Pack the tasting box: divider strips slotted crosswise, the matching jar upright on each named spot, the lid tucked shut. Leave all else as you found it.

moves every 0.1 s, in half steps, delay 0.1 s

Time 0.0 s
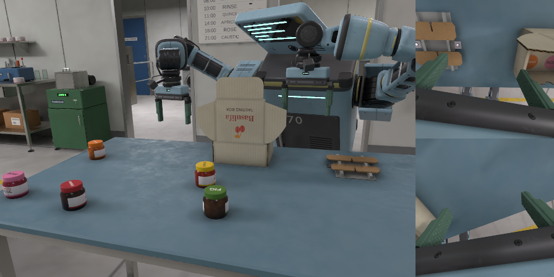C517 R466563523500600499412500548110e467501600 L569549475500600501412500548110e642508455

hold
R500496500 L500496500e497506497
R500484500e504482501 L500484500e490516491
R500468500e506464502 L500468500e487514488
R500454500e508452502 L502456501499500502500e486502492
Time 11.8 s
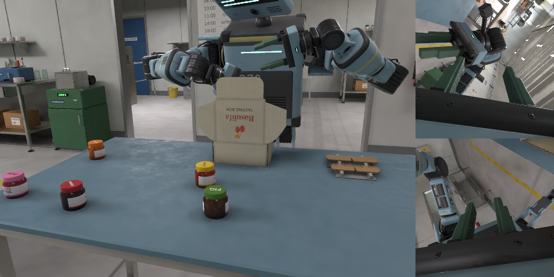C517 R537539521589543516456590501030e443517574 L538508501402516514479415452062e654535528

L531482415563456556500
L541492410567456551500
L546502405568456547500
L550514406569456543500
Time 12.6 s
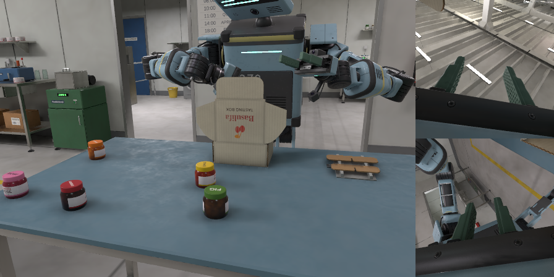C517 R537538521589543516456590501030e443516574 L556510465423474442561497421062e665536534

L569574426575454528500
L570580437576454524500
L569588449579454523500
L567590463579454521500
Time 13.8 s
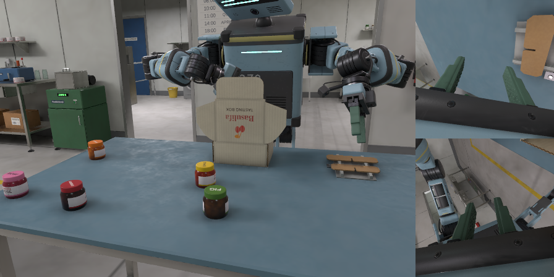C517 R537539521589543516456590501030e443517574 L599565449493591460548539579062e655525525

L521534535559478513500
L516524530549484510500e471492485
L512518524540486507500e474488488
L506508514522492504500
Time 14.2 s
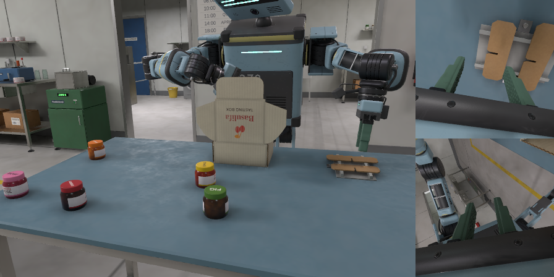C517 R537539521589543516456590501030e443517574 L603571457488599498532505595062e649524523

hold
hold
hold
L504524501501500498500
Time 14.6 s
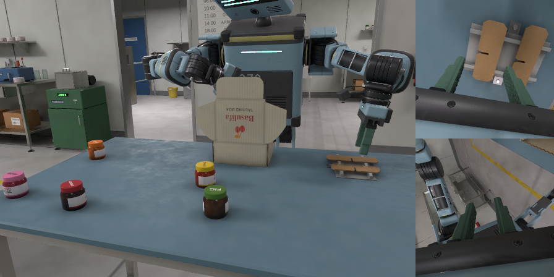C517 R537539521589543516456590501030e443517575 L604572458486599504529500596062e648524522

L508548507503500497500
L508560509503500497500
L507554506501500498500
L503548505501500498500
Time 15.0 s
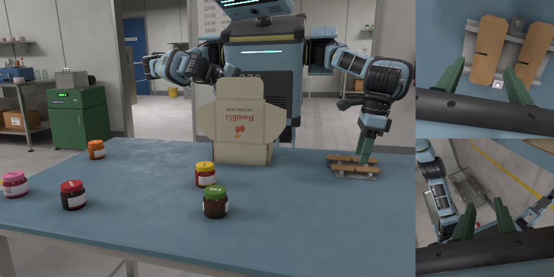C517 R537539521589543516456590501030e443516574 L605581459488599506529498596062e648529524

L501538502
L500522500
L500508500500500500479
L500500500
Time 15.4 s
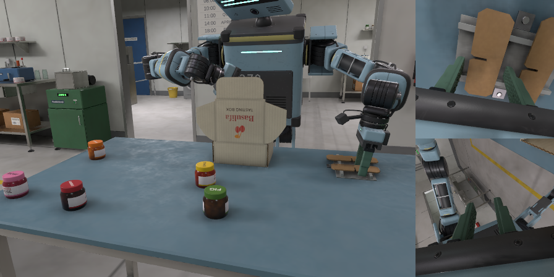C517 R537539521589543516456590501030e443516574 L606588459489599506529498596062e648531524

hold
hold
hold
hold
L500496500500500500494
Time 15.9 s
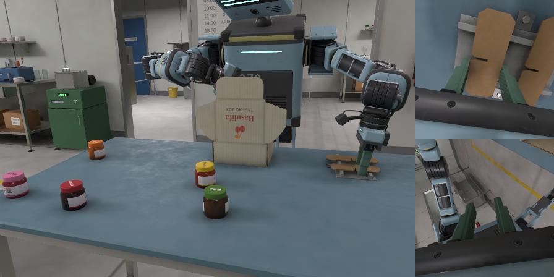C517 R537539521589543516456590501030e443516575 L606588459489599506529498596045e648531524

L500476500
L496454505499502502500
L488440526493510508500
L478436548487518515500
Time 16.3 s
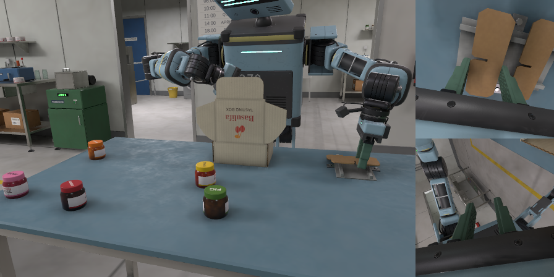C517 R537539521589543516456590501030e443516574 L605581460488599505531499595045e649529524

L468440568484526520500e575490534
R504500499501500498500 L459446584482532526500
R523504494501498496500e516520488 L457450592481536528500
R545510490500498492500e531538480 L455448591480536527500
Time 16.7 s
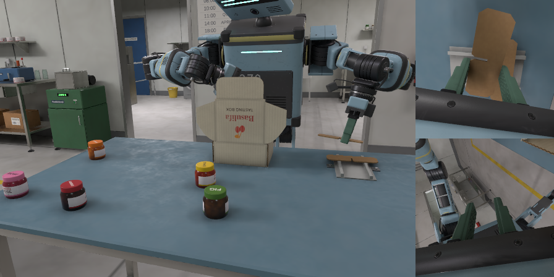C517 R538539520589542516457590501030e443517574 L597569476472596497548517586045e664527531

R562514487499496489500 L455448591480534527500
R569514485499496487500 L457448592480534527500
R571516485499496487500 L457452592481534528500
R569516485499498487500 L458454586482532526500
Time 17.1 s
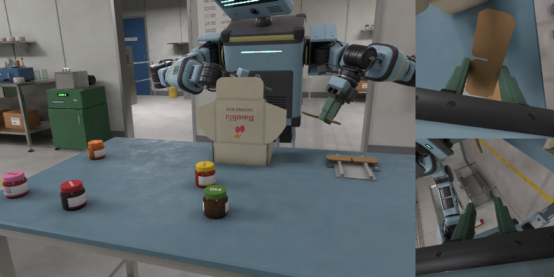C517 R553542517592534519466594500030e455526567 L587557498451587492563542565045e678526542

R558514486499498489500 L468462568486526521500
R545510490500498492500 L478474546490518514500
R525504493 L489488522
R509502498501500498500 L496498507
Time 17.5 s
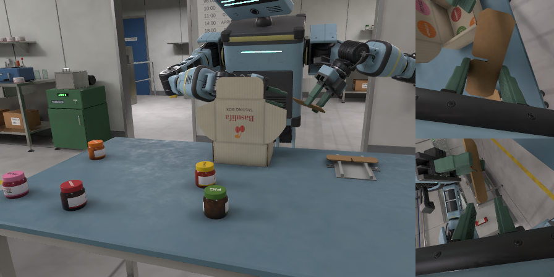C517 R562544515594528521471596499030e462530564 L582552508441580492566554553045e681525545

L498500501499502502500
hold
L501500498500500500500
hold
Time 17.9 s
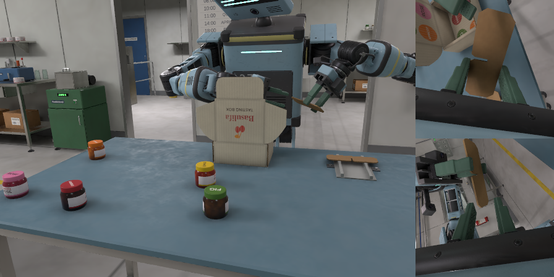C517 R563544515594528520472596499030e463531564 L582552508440580493566554552045e682525545

R501500498499500502500 L500500500
R507498498493498508500
R515496500489496518500
R521492500485496525500
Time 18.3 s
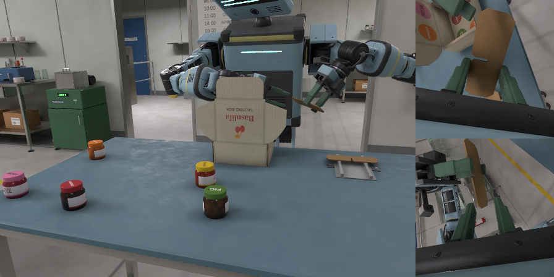C517 R564544515592535520466594495030e464528562 L582552508440580493566554552045e682525545

R523492498483496530500
R526494497483494530500
R529500500484494527500
R536514504489498518500
